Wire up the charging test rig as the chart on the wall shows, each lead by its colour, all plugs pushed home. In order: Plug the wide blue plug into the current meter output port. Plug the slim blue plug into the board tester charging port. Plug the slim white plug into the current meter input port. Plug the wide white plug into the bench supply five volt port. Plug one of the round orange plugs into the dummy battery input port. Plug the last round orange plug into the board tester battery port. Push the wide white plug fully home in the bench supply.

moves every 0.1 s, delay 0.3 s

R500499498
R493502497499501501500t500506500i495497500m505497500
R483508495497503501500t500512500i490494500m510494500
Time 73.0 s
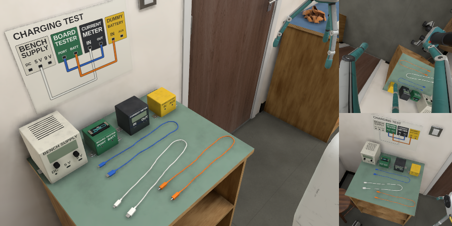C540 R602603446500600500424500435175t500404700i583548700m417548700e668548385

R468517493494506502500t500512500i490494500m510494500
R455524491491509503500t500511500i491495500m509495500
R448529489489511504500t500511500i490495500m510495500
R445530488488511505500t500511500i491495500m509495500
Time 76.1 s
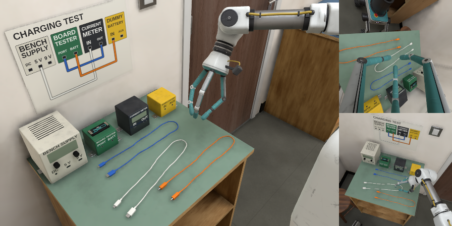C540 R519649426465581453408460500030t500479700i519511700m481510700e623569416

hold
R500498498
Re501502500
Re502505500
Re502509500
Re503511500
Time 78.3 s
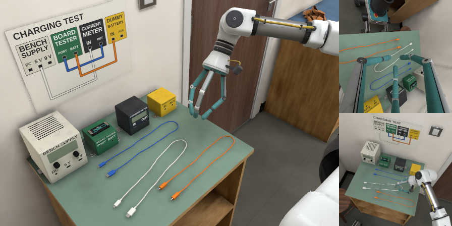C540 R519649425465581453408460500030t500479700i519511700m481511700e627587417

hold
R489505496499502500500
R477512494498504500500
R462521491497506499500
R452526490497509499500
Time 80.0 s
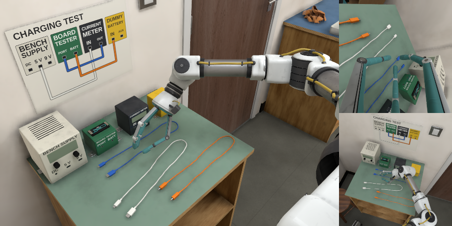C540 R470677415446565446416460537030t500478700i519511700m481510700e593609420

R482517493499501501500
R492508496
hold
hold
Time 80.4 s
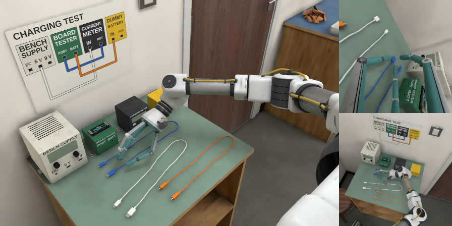C540 R456688411438552442422457546030t500478700i519511700m481510700e581621416

hold
R493504496501499500500
R486508493501497500500
R483510491501496500500
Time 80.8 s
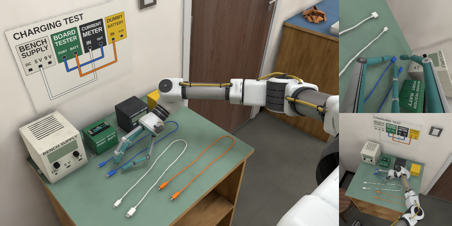C540 R454690410437552442422458546030t500478700i519511700m481510700e579622415

R484509492e475503494
R490507494500498500500e482502495
R495506496e488502496
R498504497
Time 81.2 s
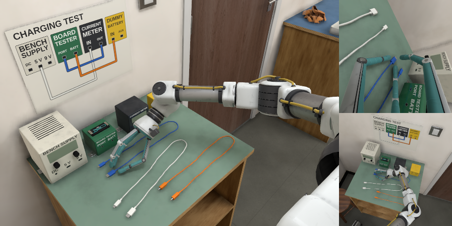C540 R450693408439552440421457543030t500478700i519511700m481510700e573624413

hold
hold
R500502499t500502500i497499500m502499500
R499502499t500504500i495498500m504497500
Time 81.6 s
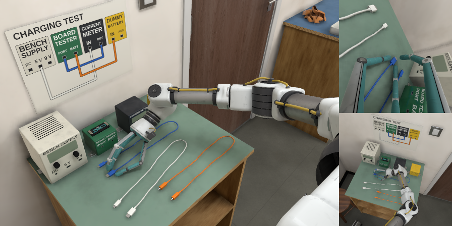C540 R448695407440552440420457543030t500479699i519511700m482511699e569624412

R499502498t500504500m504497500
Rt500504500i496497500m504497500
Rt500501500i498498499m501499499
Rt500501500i497498499m503498499
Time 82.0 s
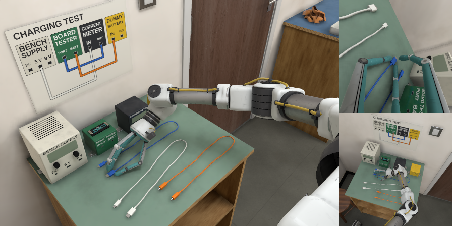C540 R448696407440552440420457543022t500483699i515509700m485509699e568625411

Rt500502500i497498499m503497499
hold
hold
hold
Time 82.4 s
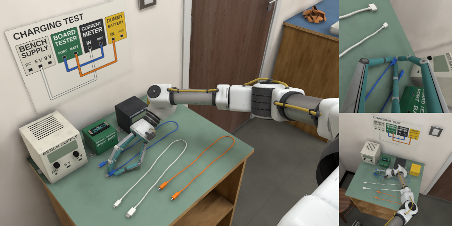C540 R448696407440552440420457543016t500485699i512507699m487509699e568625411

R500501499
R500500499
R500491499
R502479499
R511467498501496500500
R524463497501492500500
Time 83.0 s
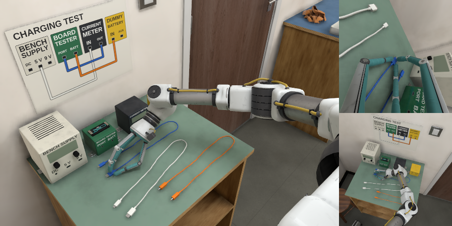C540 R448696407440552440420457543014t500486699i510505698m487509699e568625411

R537474497500487500500e516486509
R547488497499483500500e512491506
R552500496499481500500e508496503
R553504495500480500500
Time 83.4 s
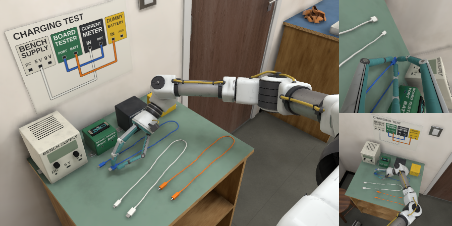C540 R453686407443553437418457537014t500486699i510505698m488509699e573621414

R553506495500480500500
R551506495500480500500
R545505496500483499500
R535503497500486499500
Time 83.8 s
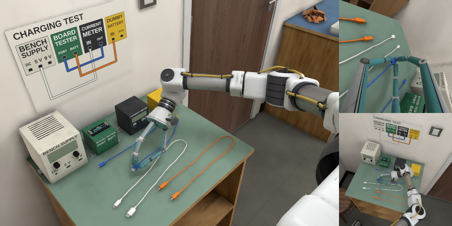C540 R473686406459553426412457518014t500486699i510505698m488508699e579619416

R522501497
R510500497
R503500498500498500500
hold
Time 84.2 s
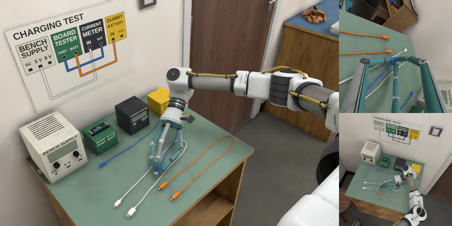C540 R489688405474553419410457501014t500486699i510505698m488508699e582619416

hold
Rt500502499m501496500
hold
R501499497
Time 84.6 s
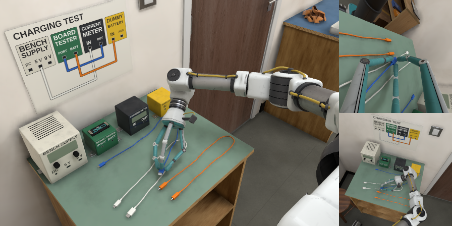C540 R491688404476552418410457499014t500486699i510505698m488509699e581619416

R502501488500499499500m503498499
R504505478e509502500
R505508475
R505511479500499500500
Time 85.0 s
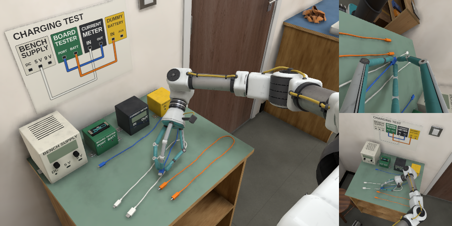C540 R491688404476552418410457498015t500486699i510505698m486508700e581619416

R503510487
R501508493
hold
hold
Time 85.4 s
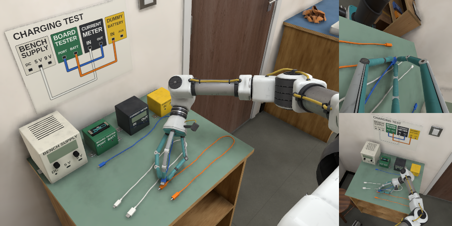C540 R493692397478553418409458497015t500486699i510505698m487508700e585620416

hold
Rt500501500
Rm501499500
Rt500499500m499500500
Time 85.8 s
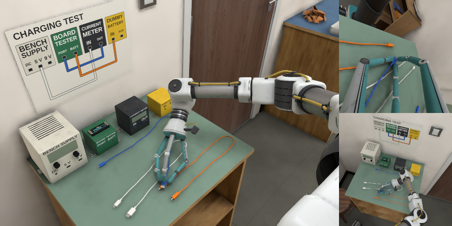C540 R493693396478552418410458497014t500486699i510505698m487509700e585621416

Rt500499500i501501500m498501500
Rt500498500i502501500m498501500
Rt500497500i503502500m497501500
Rt500495500i506503500m496502500
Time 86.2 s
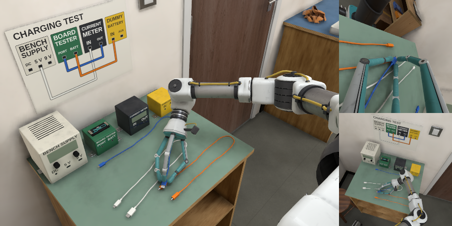C540 R493693396478552418409458497016t500485699i510505698m487509700e585621416

Ri506503501
Ri504503501m498500500
Ri502502501
R500499499
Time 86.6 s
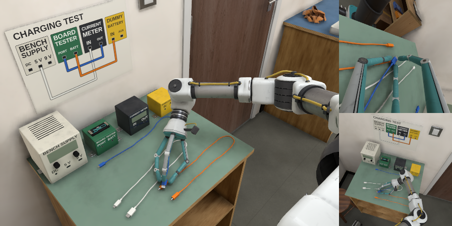C540 R493693396478552418409458497025t500480699i515508698m483511700e585621416

R500499502498500501500
R501499505496499501500
R502500507493499502500
R502500508493499502500
R502500505495499501500
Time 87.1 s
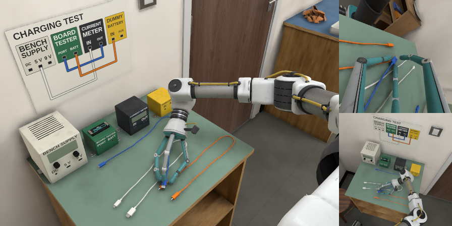C540 R493693397478551417410457497029t500479699i518510700m482511700e585621416

hold
hold
R500498499500500500500
hold
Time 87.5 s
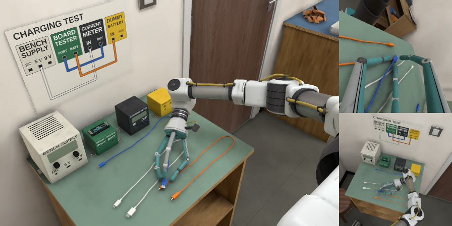C540 R494693399478544413410455500029t500479699i518510700m482511700e580623414

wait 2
R499502499500495500500t500505500i495497500m506497499
R499504499500492500500t500511500i490494500m511494499
R498505498500492500500t500507500i494497500m506497500
R499503498t500504499i494497498m506497498
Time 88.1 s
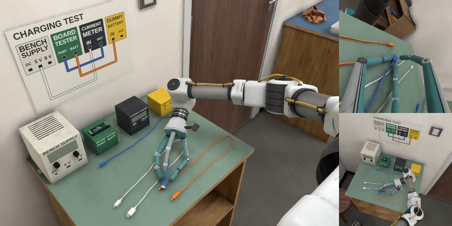C540 R494693399478544413411455500029t500479699i518510700m482511700e579624414

Rt500501500i498499500m501499500
Ri497498499m502498499
Rt500503499i496498499m503498499
Rt500501501i500499501m500500501
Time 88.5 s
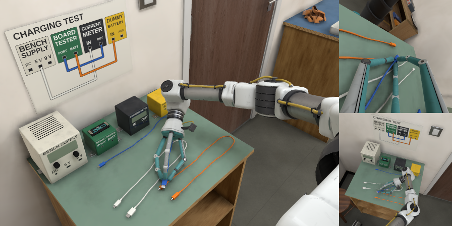C540 R494695399485544411411455493010t500488699i509506699m491506699e571624412

Rt500502500i499499500m501499500
Rt500503499i497498499m503498499
Rt500504498i495497498m505497498
hold
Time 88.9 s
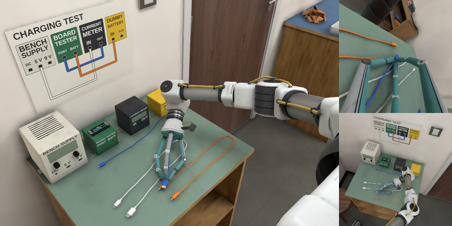C540 R494695399486544411411455492005t500490699i506504699m492505698e571624412

hold
R500492498500502500500
R501484498500504500500
R502473500501508500500
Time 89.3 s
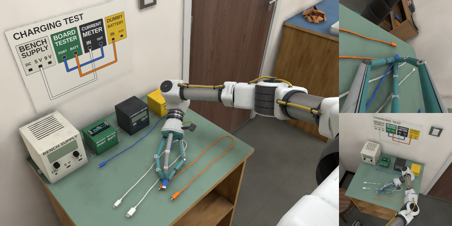C540 R494695399486544411411455492002t500491699i505503698m493504699e571624412

R502466502502512499500e542484512
R503468506503516498500e547481512
R503475511505519496500
R502486515506520495500
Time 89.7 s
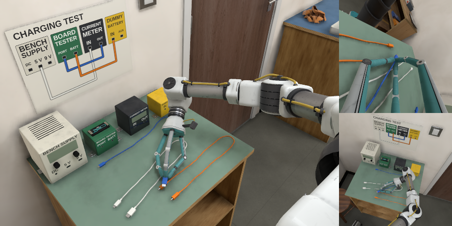C540 R494691399482544412411455496002t500491699i504503698m493504699e577623414

R501493516507521494500
R501498516507521494500
R501499516508521494500
R501500517508521494500
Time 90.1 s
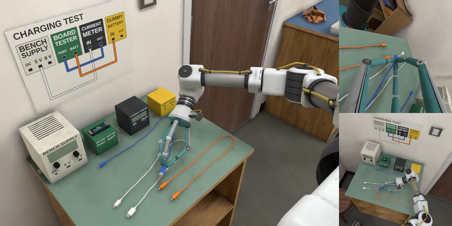C540 R493682404466550421410459513002t500491699i504503698m493504699e594616418

R501499517508521494500
R500499517508521494500
R500499516508521494500
R500500516508521494500e521485498
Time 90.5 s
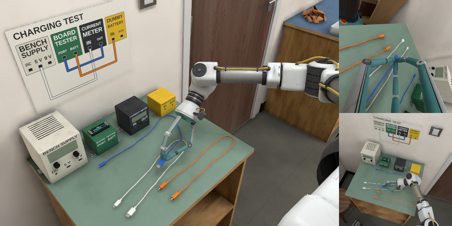C540 R493683411452561437413464532002t500491699i504503698m493504699e607611418

R500500516508521495500
R500500517506522499500
R500501517504522503500
R501502516502521507500
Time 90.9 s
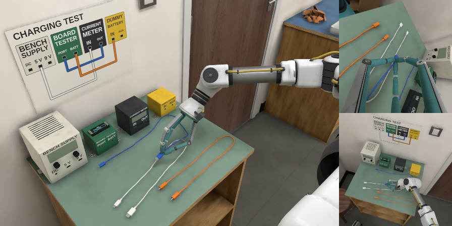C540 R492684419443570457421466551002t500491699i504503698m493504699e616606418

R501502516501520510500
R501503515500520513500
R501503515500520514500
R501503514499519514500
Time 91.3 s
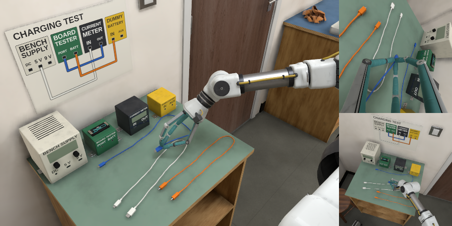C540 R491685427433571478437462568002t500491699i504503698m493504699e623604416

R500503513499518513500
R499502511499517512500
R499502509500516512500
R499502510500516512500e511555465
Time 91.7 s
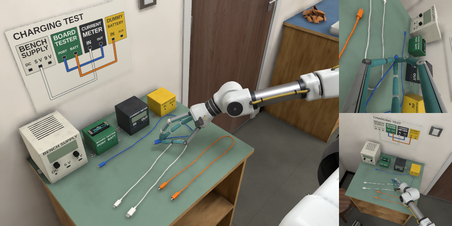C540 R491685435420560495462455581002t500491699i504502698m493504699e630607412

R499503511500517512500e506563457
R498503512500519512500
R498504511501521511500
R498505509502522508500
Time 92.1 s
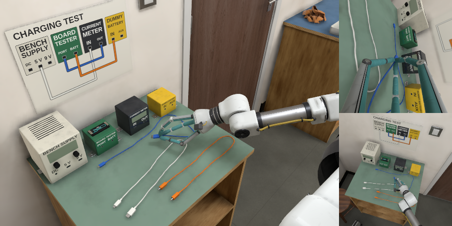C540 R490686440413548511485453587002t500491699i504502698m493504699e635623403

R497505506502524505500
R496505504501524503500
R494505501501525502500
R494504501502523502500
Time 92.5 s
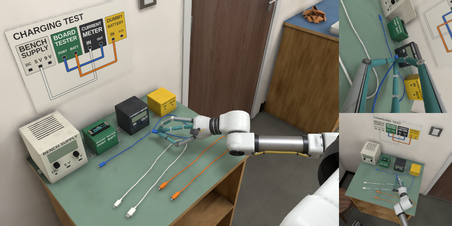C540 R488687446412537531512453587002t500491699i504503698m493504699e633648382

R493504499502520501500
R494502499501516501500
R496501499501511500500
R497500499500507500500
